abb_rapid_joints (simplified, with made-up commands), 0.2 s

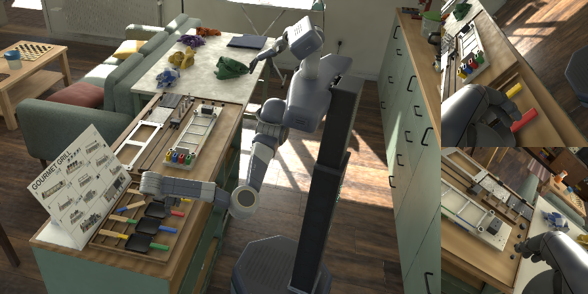R joints 95 77 -49 111 90 -96 1, 364 -399 301, -1 0 -100, 99 17 -1, 96, tips 15 -12 123, 21 106 124, 4 106 125, -13 107 122, -28 104 102. L joints 90 69 -72 70 100 -107 -98, 340 488 119, 0 0 -100, -17 99 0, 43, tips 15 -18 124, 24 -76 126, 6 -76 125, -10 -40 66, -22 -39 60. Torso joints 609. Base. Camera -281 1369 1154, 36 -73 -58, -89 -46 3
T_ROB_R: MoveAbsJ [95.4,76.9,-49.5,111.2,90.2,-95.5,1.3], v10, fine, tool0;
T_ROB_R: g_MoveTo 96.0;
T_ROB_R: Set_thumb [14.9,-12.1,123.1];
T_ROB_R: Set_index [21.1,105.6,124.2];
T_ROB_R: Set_middle [4.0,106.3,125.3];
T_ROB_R: Set_ring [-12.5,106.7,121.6];
T_ROB_R: Set_little [-28.1,104.4,102.2];
T_ROB_L: MoveAbsJ [90.4,68.7,-71.6,69.5,100.5,-106.7,-98.0], v10, fine, tool0;
T_ROB_L: g_MoveTo 43.3;
T_ROB_L: Set_thumb [15.1,-17.6,124.4];
T_ROB_L: Set_index [23.8,-75.8,125.6];
T_ROB_L: Set_middle [5.8,-76.1,125.3];
T_ROB_L: Set_ring [-10.0,-40.0,66.4];
T_ROB_L: Set_little [-21.6,-39.0,60.0];
Set_torso [609.0];
Set_base [0.0,0.0,0.0];

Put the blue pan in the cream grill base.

T_ROB_R: MoveAbsJ [95.9,76.7,-49.0,111.6,90.5,-95.7,1.1], v300, fine, tool0;
T_ROB_L: MoveAbsJ [90.9,68.6,-71.5,70.1,100.5,-106.9,-98.0], v150, fine, tool0;
T_ROB_L: g_MoveTo 43.1;
T_ROB_L: Set_thumb [15.3,-17.7,124.4];
T_ROB_L: Set_index [23.9,-76.0,125.6];
T_ROB_L: Set_middle [5.8,-76.3,125.4];
T_ROB_L: Set_ring [-10.1,-40.0,66.4];
T_ROB_L: Set_little [-21.3,-39.1,60.1];
Set_base [31.6,5.5,2.1];
